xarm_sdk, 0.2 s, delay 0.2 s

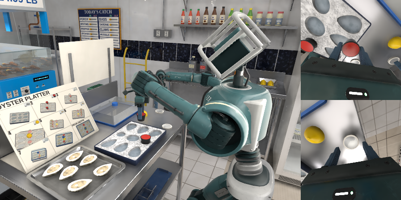R 521 -346 54, -1 0 -100, -18 -98 0, 70. L 500 -59 97, 0 -1 -100, 34 -94 1, 51. Base. Camera -37 861 576, 43 -83 -34, -88 -47 2
right.set_servo_cartesian([521.5, -346.0, 53.7, -179.9, 0.4, -10.2])
right.set_gripper_position(537)
left.set_servo_cartesian([500.1, -59.1, 96.5, 179.5, 0.3, 19.6])
left.set_gripper_position(391)
base.move(0.0, 0.0, 0.0)

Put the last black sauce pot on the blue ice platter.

right.set_servo_cartesian([521.4, -346.2, 53.7, -179.9, 0.4, -10.2])
left.set_servo_cartesian([533.4, 45.1, 94.5, 179.8, 0.3, 19.6])
left.set_gripper_position(346)
base.move(-0.2, 0.0, 0.0)
